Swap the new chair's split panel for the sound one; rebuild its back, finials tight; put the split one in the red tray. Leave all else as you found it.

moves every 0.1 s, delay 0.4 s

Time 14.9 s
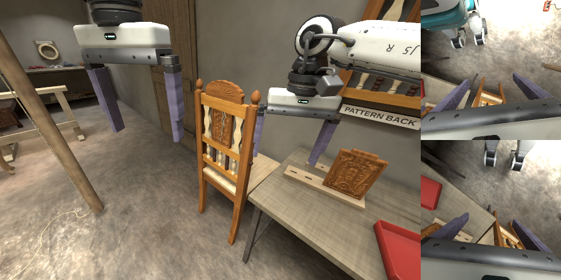C531 R547562333500600500404500529128e587508270 L468536320500600500404500528128e404485283 E516531

hold
R500498500 L500498500
R500494500e500494500 L500494500e500494500
R500487500e500487500 L500487500e500486500
R500482500e500481500 L500482500e500481500
R500478500e499479500 L500477500e500479500
R500475500e499478500 L500474500e501478500
R500475500e499478500 L500476500e501479500
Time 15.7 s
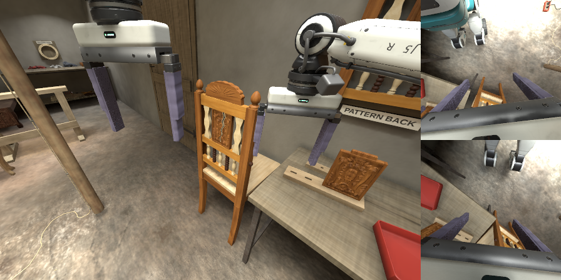C531 R547562333500600500404500529128e587508270 L467536320500600500404500528128e404484283 E516531

R500478500e500479500 L500479500e500480500
R500480500e500480500 L500480500e500480500
R500482500e501481500 L500482500e500480500
R500482500e501480500 L500482500e500480500
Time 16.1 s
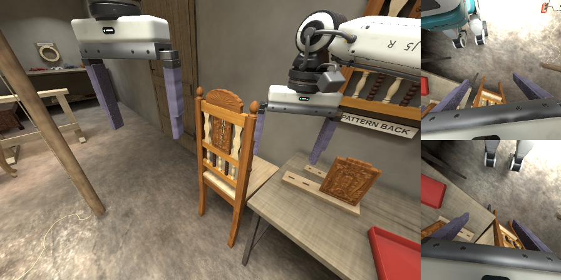C531 R547561333500600500404500529128e587509270 L468534320500600500404500528128e404485283 E516531

R500479500e500479500 L500479500e500480500
R500479500e500479500 L500479500e500480500
R500481500e500480500 L500481500e500480500
R500481500e500481500 L500481500e500480500
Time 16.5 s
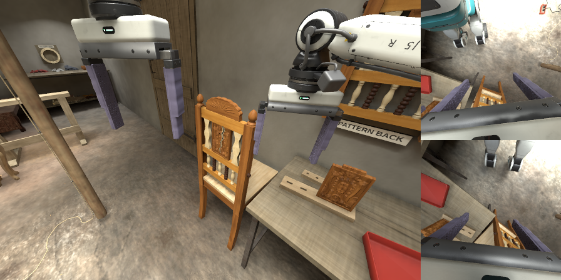C531 R547561333500600500404500529128e587508270 L468535320500600500404500528128e404485283 E516531

R500480500e500480500 L500480500e500480500
R500481500e500480500 L500480500e500480500
R500482500e501481500 L500482500e499481500
R500486500e502483500 L500487500e498482501
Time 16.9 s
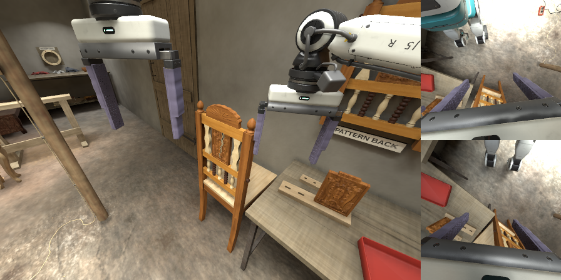C531 R547561333500600500404500529128e587507270 L468534320500600500404500528128e404484283 E516531

R500492500e502489500 L500493500e498488501
hold
hold
hold
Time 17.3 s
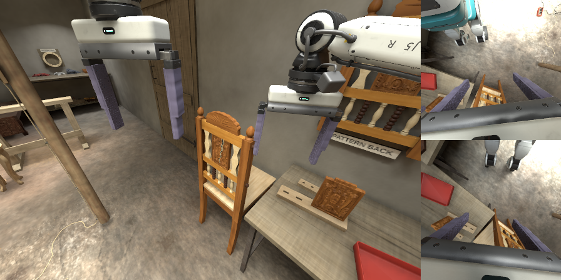C531 R547561333500600500404500529128e587508270 L468535320500600500404500528128e404485283 E516531

R500499500
hold
R506499494 L505507505e503504507
R519499481 L515522516e510510520
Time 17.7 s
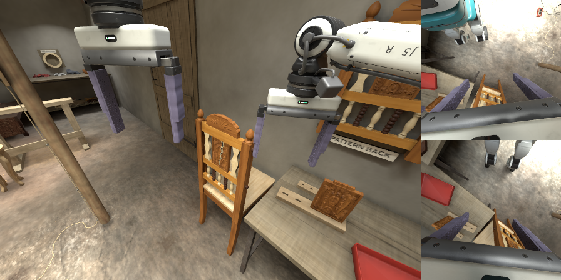C531 R547563333500600500404500529128e587508270 L468536320500600500404500528128e404485283 E516531

R530498472 L524533523
R534497470 L527536525
R533497469 L526537525
R531497468 L525537526
R525498475 L520530522e521508515
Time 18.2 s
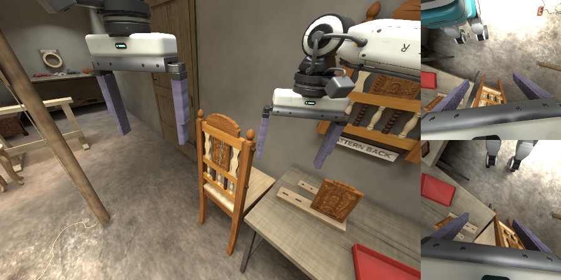C531 R553562327500600500404500529128e597508264 L472543324500600500404500528128e409488290 E516531

R513499488 L511515510
hold
hold
R499500500 L499499501
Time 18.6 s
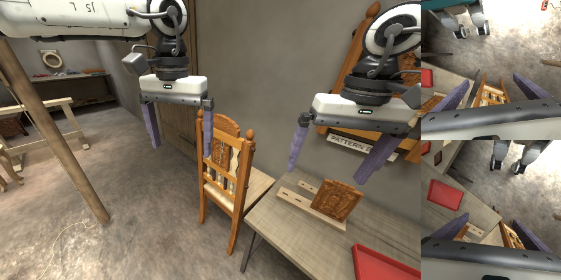C531 R567561313500600501404500529128e610509252 L483559335499600499404499528128e419492299 E516531

B501500502
B503500507
B506500515
B509500525
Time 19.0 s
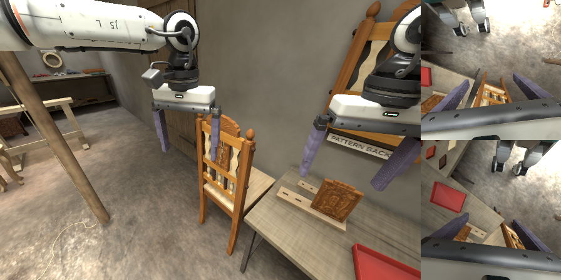C531 R569561312500600500404500529128e611509251 L485561336500600500404500528128e420492299 E516531

L499500501 B512500534
R499500501 B515501541
L499500500 B518501548
B520501555
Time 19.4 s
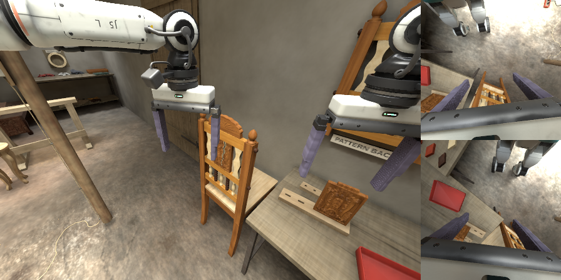C531 R568561312500600500404500529128e611509252 L485561337500600500404500528128e420492300 E516531

B523501561
L499500500 B525502567
B526502571
R499500501 B527502574
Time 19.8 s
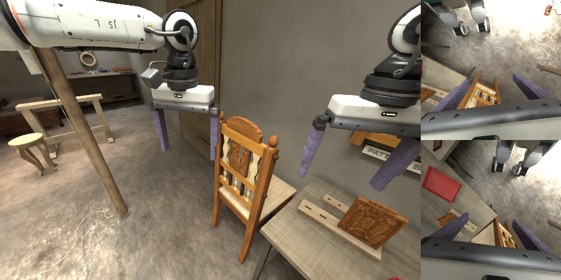C531 R568561312500600500404500529128e610509255 L485561337500600500404500528128e418492299 E516531

B528502577
B529502579
B530502580
B529502580
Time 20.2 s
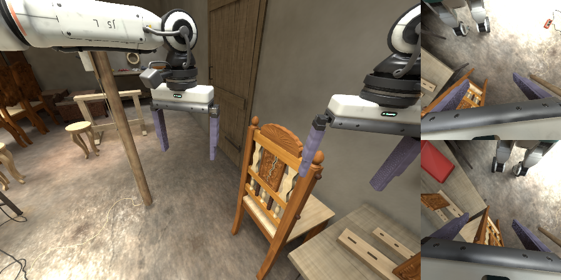C531 R568561312500600500404500529128e610509251 L484561337500600500404500528128e419492299 E516531

B529502578
B528502576
B527502573
B525502569
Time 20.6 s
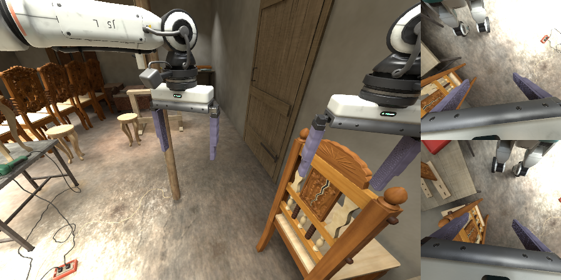C531 R568561312500600500404500529128e609509257 L484561337500600500404500528128e417492298 E516531

B523501564
L500500499500500500500 B521501558
B519501552
B517501545
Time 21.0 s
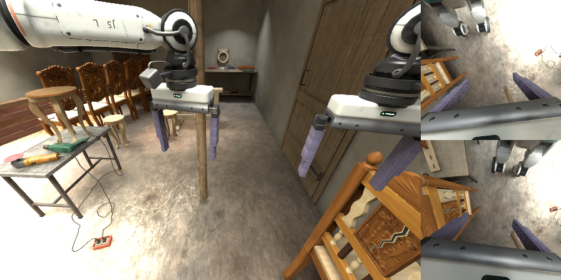C531 R568561312500600500404500529128e610509256 L484561337500600500404500528128e417492298 E516531

L500500500 B514500537
R501500499 B511500529
L501499499 B508500521
B504500512
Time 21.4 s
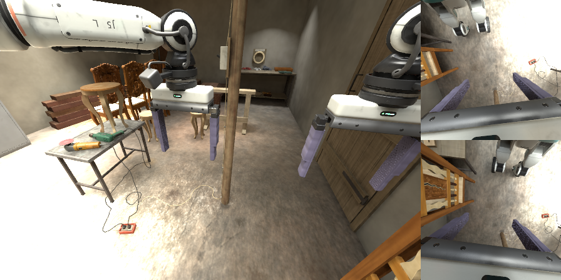C531 R568561312500600500404500529128e610509254 L484561336500600500404500528128e418492299 E516531

R500500499 L501500500 B503500504
B508500500
B519500499
B532500500
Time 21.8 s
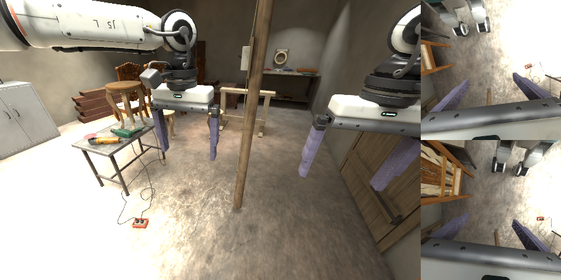C531 R568561312500600500404500529128e611509252 L485561336500600500404500528128e419492299 E516531

B544500500
B552500500
B558500500
B561500500
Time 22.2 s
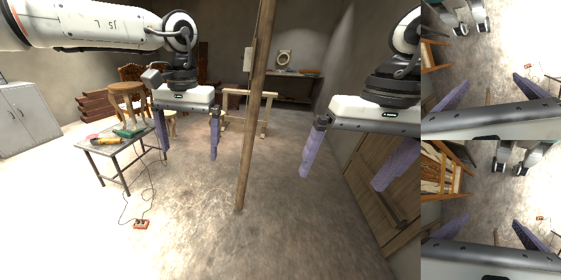C531 R569561312500600501404500529128e612509254 L485560337500600501404500528128e420492302 E516531

B563500500
B561500500
B557500500
R500499499 B551500499
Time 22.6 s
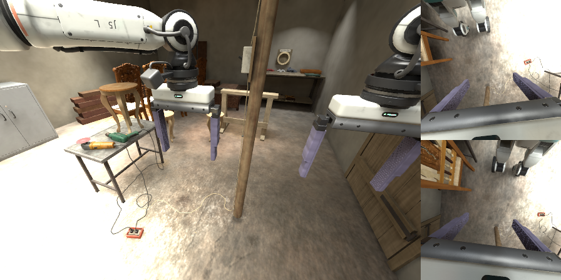C531 R568561312500600500404500529128e612509255 L485561337500600500404500528128e420492303 E516531

Re499496499 B542500499
L500499499 B532500500
B520500500
B508500500
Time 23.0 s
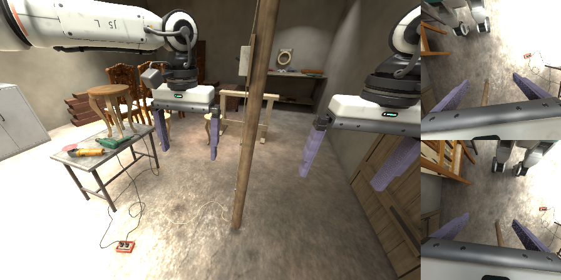C531 R568561312500600500404500529128e611509251 L485561336500600500404500528128e419492299 E516531

B501500497
B500500492
B502500486
B504500479
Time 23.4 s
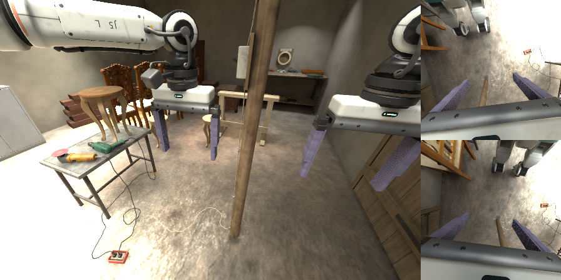C531 R568561311500600500404500529128e610508251 L485561336500600500404500528128e419492299 E516532

B505500473
L501500500 B506500467
R501500499 B506500461
B507500456
